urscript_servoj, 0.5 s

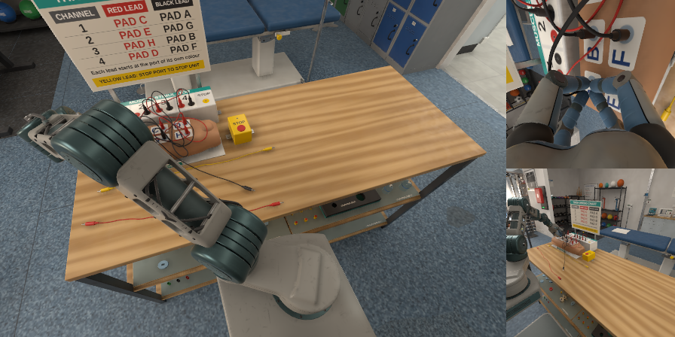R joints -57 12 36 86 30 26 -111, 646 419 944, 62 -2 -78, -55 71 -45, 6, tips 0 -15 156, 11 0 153, 0 10 153, -17 0 156. Torso joints 565. Base. Head -18 56. Camera 8 141 1525, 53 -17 -83, -31 -95 0
servoj([-1.0004, 0.2112, 0.6339, 1.5025, 0.5265, 0.4501, -1.9292])
rq_move(245)
set_thumb([0.000, -0.015, 0.156])
set_index([0.011, 0.000, 0.153])
set_middle([0.000, 0.010, 0.153])
set_ring([-0.017, 0.000, 0.156])
set_torso([0.565])
set_base([0.000, 0.000, 0.0000])
set_head([-0.3161, 0.9745])

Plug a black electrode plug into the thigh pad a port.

servoj([-0.9961, 0.2164, 0.6241, 1.5226, 0.5170, 0.4398, -1.9282])
rq_move(255)
set_thumb([0.000, -0.008, 0.153])
set_index([0.005, 0.000, 0.150])
set_middle([0.000, 0.003, 0.150])
set_ring([-0.004, 0.000, 0.149])
set_base([0.000, 0.000, -0.0002])
set_head([-0.3143, 0.9741])
